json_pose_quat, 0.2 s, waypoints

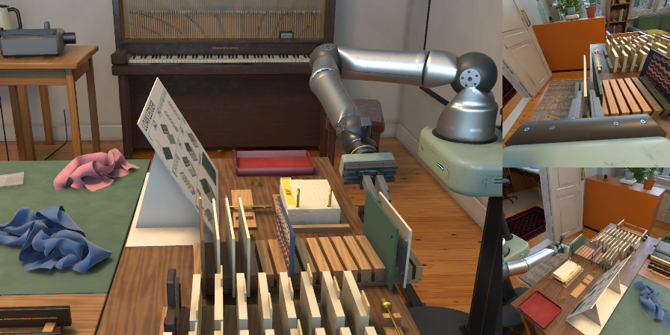R 372 397 109, -6 94 -35, 100 6 -1, 12. Base. Camera 689 1434 575, -5 -93 -35, -100 6 1
{"arm": {"position": [0.372, 0.397, 0.109], "rotation": [0.419, -0.565, -0.595, -0.389], "gripper": 0.012}, "base": [0.000, 0.000, 0.000]}

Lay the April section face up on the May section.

{"arm": {"position": [0.371, 0.398, 0.109]}}
